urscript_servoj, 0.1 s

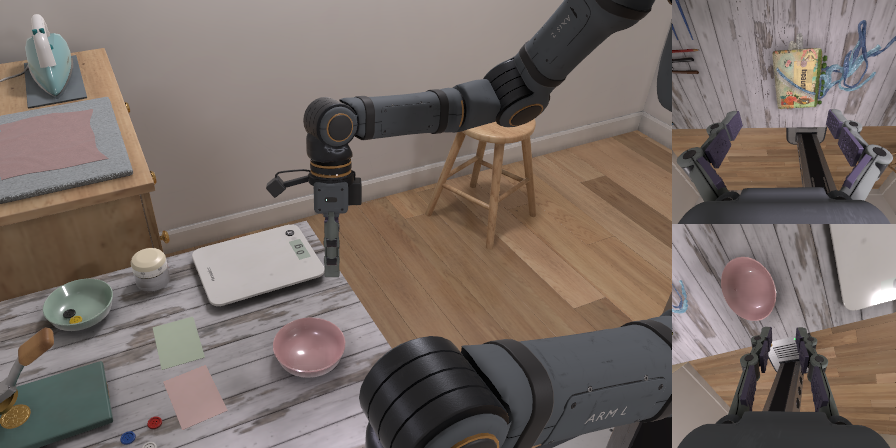R joints 6 29 91 41 -91 25, 477 -323 125, 10 22 -97, -39 -89 -24, 33. L joints 51 0 56 0 -106 0, 640 216 259, 0 0 -100, 0 -100 0, 106. Torso joints 830. Camera 772 394 782, -31 -74 -60, -92 40 -1
servoj([0.1112, 0.4978, 1.5805, 0.7140, -1.5868, 0.4315]) # right
rq_move(177) # right
servoj([0.8844, -0.0006, 0.9717, -0.0014, -1.8536, 0.0016]) # left
rq_move(0) # left
set_torso([0.830])

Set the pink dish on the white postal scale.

servoj([0.1815, 0.4212, 1.4124, 0.6741, -1.4727, 0.4348]) # right
servoj([0.8842, -0.0005, 0.9724, -0.0006, -1.8553, 0.0017]) # left
